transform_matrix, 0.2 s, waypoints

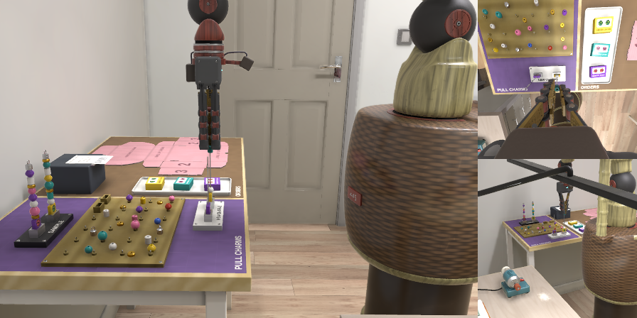R 521 -72 160, -1 0 -100, -21 -98 0, 9. Base. Camera 661 808 368, -22 -94 -27, -97 22 1
matrix: 0.977 -0.212 -0.007 0.521 -0.212 -0.977 0.004 -0.072 -0.007 -0.002 -1.000 0.160; gripper: 0.009
base: 0.000 0.000 0.000

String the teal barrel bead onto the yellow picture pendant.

matrix: 0.977 -0.212 -0.005 0.521 -0.212 -0.977 0.004 -0.072 -0.006 -0.003 -1.000 0.129; gripper: 0.007
